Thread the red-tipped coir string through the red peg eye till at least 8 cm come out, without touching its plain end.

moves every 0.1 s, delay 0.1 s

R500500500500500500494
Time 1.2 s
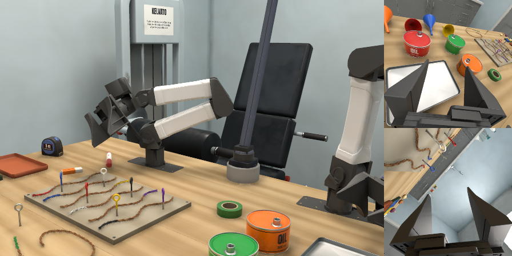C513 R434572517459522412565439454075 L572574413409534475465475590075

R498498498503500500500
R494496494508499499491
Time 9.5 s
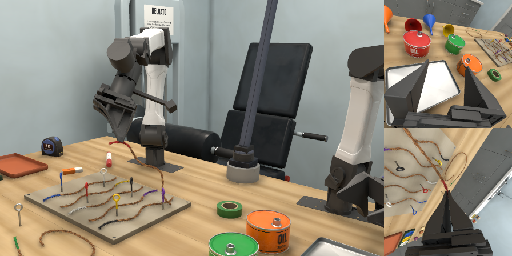C513 R456561469468577445515447416003 L572574413409534475465475590075

R497525508509508505500
R497530508511510507500
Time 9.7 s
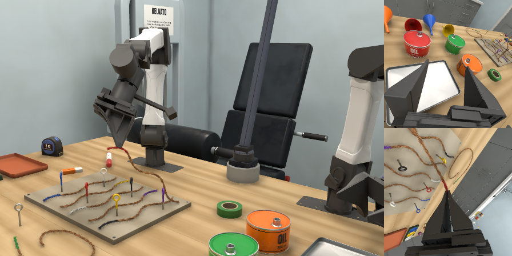C513 R455563470464578449513451414003 L572574413410534475465475590075

R495536508512512509500
R492540507510512509500
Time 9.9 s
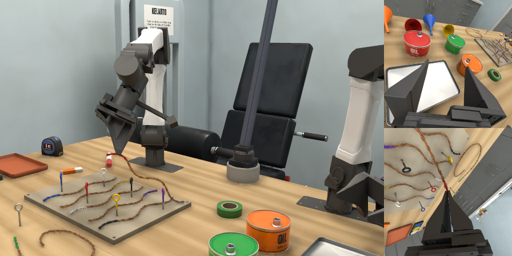C513 R455568471457579457510456411003 L572574413409534475465475590075

R489541506508511508500
R486537505506509506500
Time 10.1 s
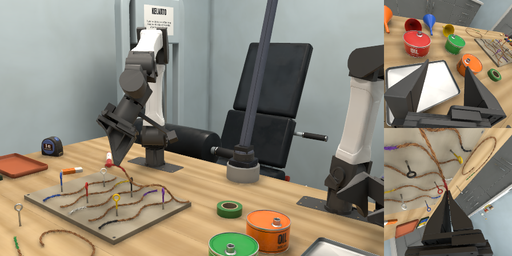C513 R453575472449579465505462408003 L572574413409534475465475590075

R486532504504507505500
R488526504503504503500
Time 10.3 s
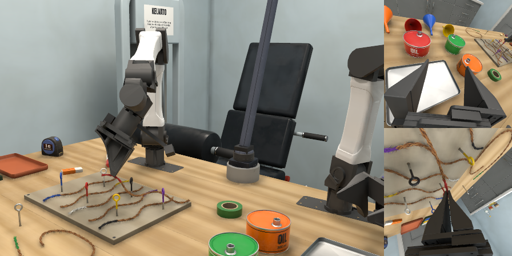C513 R450581473444578471501465406003 L572574413410534475465475590075

R489521504502502502500
R491514503
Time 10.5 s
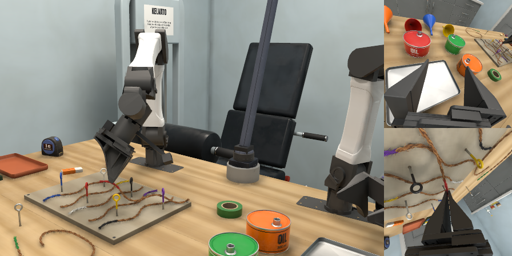C513 R449585473443577473500467406003 L572574413409534475465475590075

hold
R497505501501501501500
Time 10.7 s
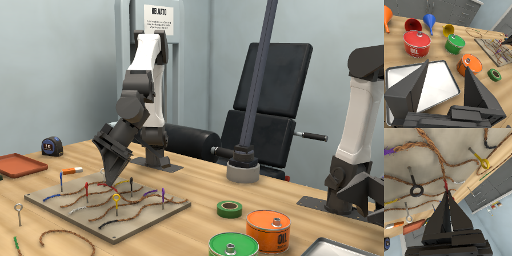C513 R447587473443577473500467406003 L572574413409534475465475590075

hold
hold
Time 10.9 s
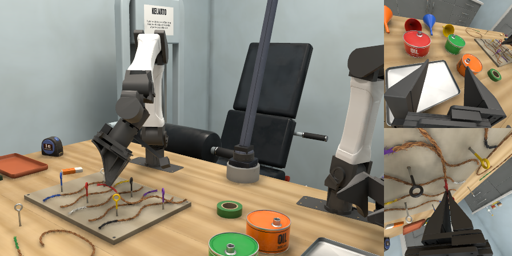C513 R447587473442577473500467406003 L572574413409534475465475590075

R495504500501501502500
R493504499501501503500
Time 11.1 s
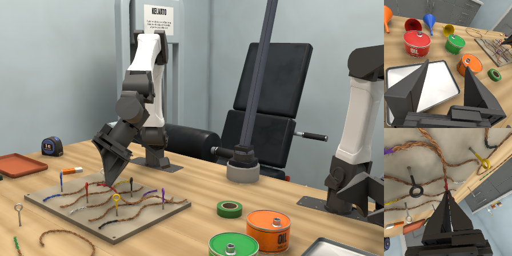C513 R447587473442577473500467406003 L572574413410534475465475590075

R491503499501502503500
R490503499501502503500
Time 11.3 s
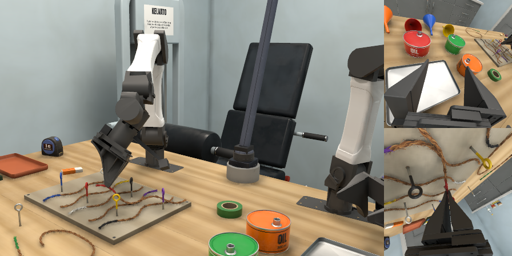C513 R446588473441576474499468405003 L572574413409534475465475590075

R489503498501502504500
R489502497500502504500
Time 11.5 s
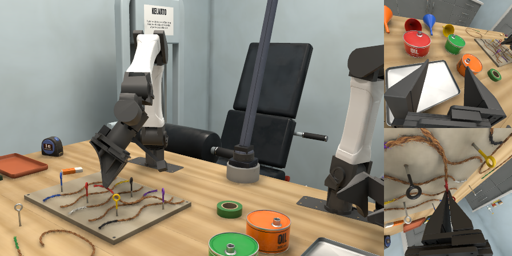C513 R445588474440576475499468405003 L572574413410534475465475590075

R488501497
R487501497500501502500
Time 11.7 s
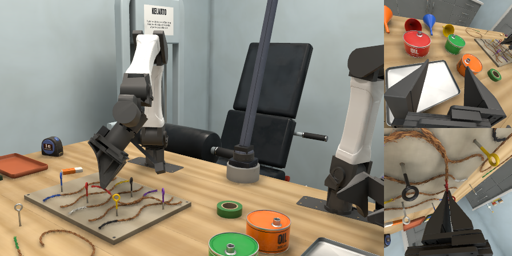C513 R443588473438575476498468405003 L572574413409534475465475590075

R487502498
R488503499501501502500
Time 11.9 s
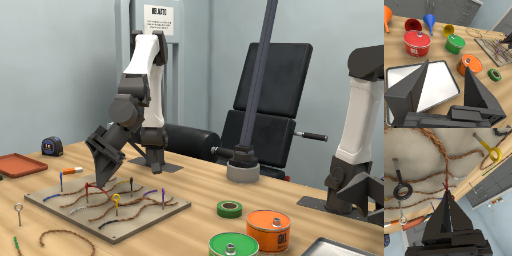C513 R441588473437574477498468405003 L572574413410534475465475590075

R488502498
R489502498
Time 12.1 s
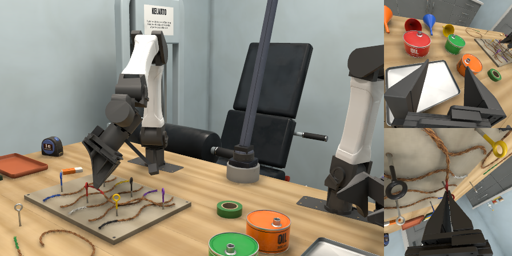C513 R439589473436574477498469405003 L572574413409534475465475590075

R492502498500500501500
R496502498
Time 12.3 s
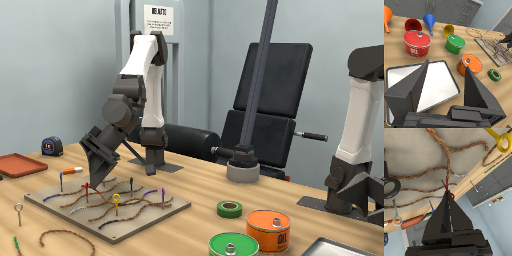C513 R437589473436573478498469405003 L572574413410534475465475590075

hold
hold
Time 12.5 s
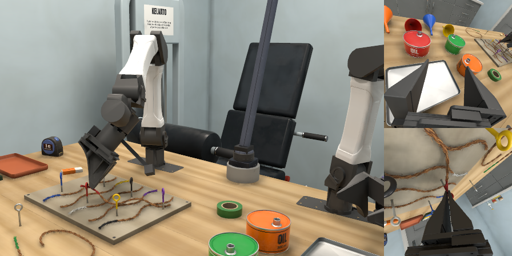C513 R437588473436573477498469405003 L572574413409534475465475590075

R498503499500500500531
hold
hold
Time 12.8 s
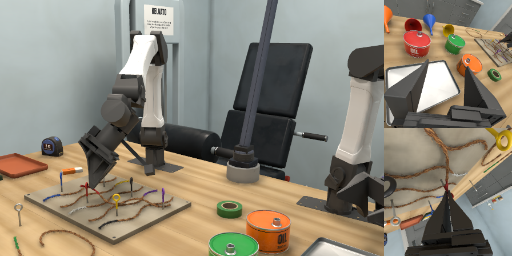C513 R437588473436573477498468405012 L572574413410534475465475590075

hold
R498502500
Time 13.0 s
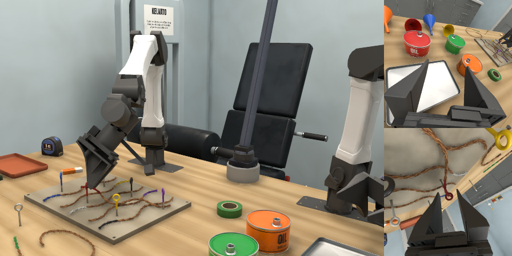C513 R437588473436573477498468405034 L572574413409534475465475590075

R497498497499499497500
R495494494497497494500
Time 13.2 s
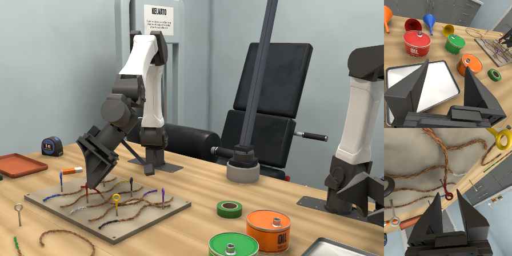C513 R437588473436573477498468405034 L572574413409534475465475590075

R494496495498495489500
R493499496499494486500
